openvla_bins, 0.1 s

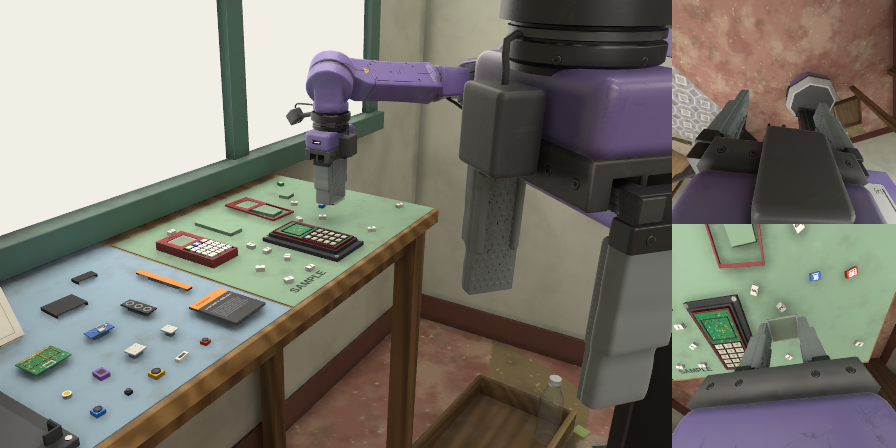R -9 -56 1150, 0 93 38, 50 -33 80, 39. L 102 45 309, -1 93 37, -29 -36 89, 94. Base. Camera 432, 1 -93 -37

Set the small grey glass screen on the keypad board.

118 134 114 128 129 129 96 128 128 128 128 128 128 255 128 128 128
